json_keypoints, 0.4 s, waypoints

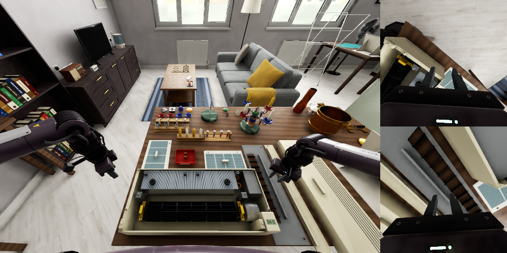R 415 -444 94, 0 0 -100, 57 82 0, 30. L 395 339 213, 0 0 -100, 82 58 0, 42. Base. Head 0 45. Camera 136 -1 755, 70 0 -71, 0 -100 0
{"right": {"points": [415.1, -444.1, 213.6, 400.5, -464.0, 93.6, 428.7, -423.1, 93.7]}, "left": {"points": [395.4, 339.5, 332.7, 420.5, 356.7, 212.6, 370.1, 321.1, 212.8]}, "base": [0.0, 0.0, 0.000], "head": [-0.001, 0.786]}

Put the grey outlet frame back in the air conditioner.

{"right": {"points": [423.9, -456.1, 200.8, 415.9, -479.4, 80.7, 432.5, -432.6, 80.8]}, "left": {"points": [395.2, 339.5, 332.5, 420.3, 356.6, 212.4, 369.9, 321.0, 212.6]}, "base": [-0.1, -0.1, 0.000]}
